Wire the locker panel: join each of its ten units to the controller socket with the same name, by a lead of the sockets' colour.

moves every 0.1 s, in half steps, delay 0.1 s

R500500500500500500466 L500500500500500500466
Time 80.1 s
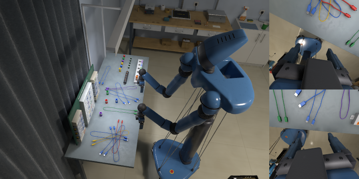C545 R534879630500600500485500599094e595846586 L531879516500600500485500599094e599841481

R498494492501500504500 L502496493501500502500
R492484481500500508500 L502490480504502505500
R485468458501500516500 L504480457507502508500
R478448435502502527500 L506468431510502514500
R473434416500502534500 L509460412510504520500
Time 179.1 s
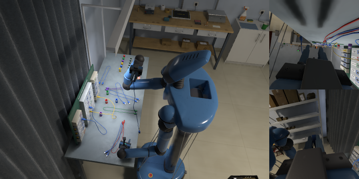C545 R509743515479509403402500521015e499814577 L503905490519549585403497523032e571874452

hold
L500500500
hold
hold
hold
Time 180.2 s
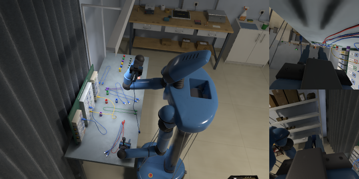C545 R509742515479509403402500521015e499814577 L503905490519549585402500522032e572874452

R530476495 L502498499
R518480497 L501492496499498502500
R502488499 L502484491495496506500
R492496502499502498500 L508474485493496506500
R492502502 L514472485493496506500
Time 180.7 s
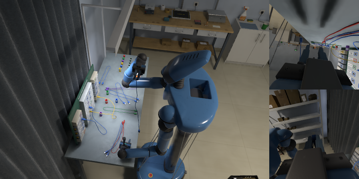C545 R513738514479508403402499521015e497808578 L504903489516552584402497520032e574874452

R496508501499502498500 L516496497498500501500
R500512500 L514524512504504493500
R500520500 L508528514506506492500
R499524498 L503518510505504494500
hold
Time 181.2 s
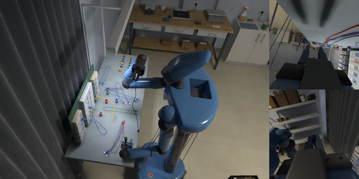C545 R513741514478508403402500522015e498811578 L507904489518551584402499521032e575874452

R500504500 L501502502
hold
hold
hold
hold
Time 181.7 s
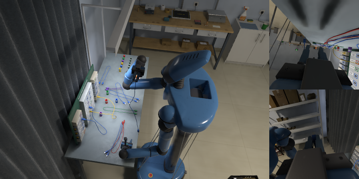C545 R513743514478508403402500522015e499813577 L507905490519550584402500522032e575874452

hold
hold
hold
hold
L509502508496504499497
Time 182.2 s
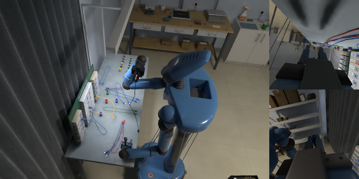C545 R512743514478508403402500522015e499813577 L507905490519550584402500522032e575874452

L518508520491508497500
L534514538484512494500
L547520553477514494500
L552522562475516495500
L550522562478516496500
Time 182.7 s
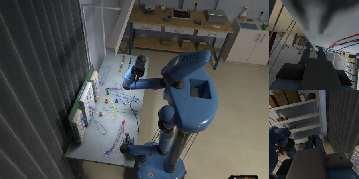C545 R512743514478508403402500522015e499813577 L514908497528559576405507530029e578874451

L543520560481512499500
L538518556485508500500
L530512550492504500500
L523508543496502499500
L517506537
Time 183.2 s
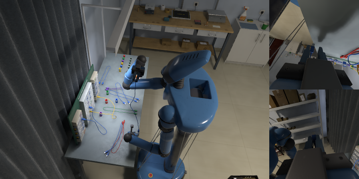C545 R512743514478508403402500522015e499813577 L525914513536570562408513538029e579873447

L514502531500500500500
L508500520
L505500511
L504500505
hold
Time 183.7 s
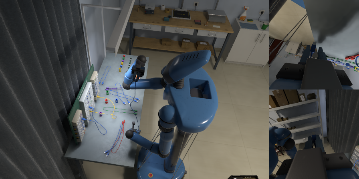C545 R512743514478508403402500522015e499813577 L529915520536571561408514538029e578873446

hold
L500500500500500500471
hold
hold
hold
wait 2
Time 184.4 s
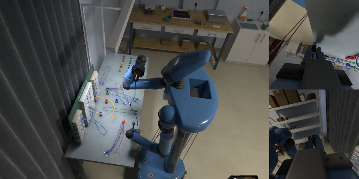C545 R512743514478508403402500522015e499813577 L529915521536571561408514538015e578873446

hold
hold
R497510509502502499500 L496486499503502503500
R492526523505506496500 L491468497506504505500
R484548544510510493500 L482442495512506511500
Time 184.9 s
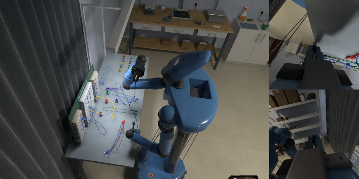C545 R512745515477509403403501523015e501815580 L528913520535570562409512539014e578873447

R478568565514514490500 L472418492517506516500
R476580578514518485500 L462402486520508523500
R477586584514520483500 L455394482519508530500
R479586584511520482500 L449392476519506534500
R481584583509522481500 L445394471515504537500
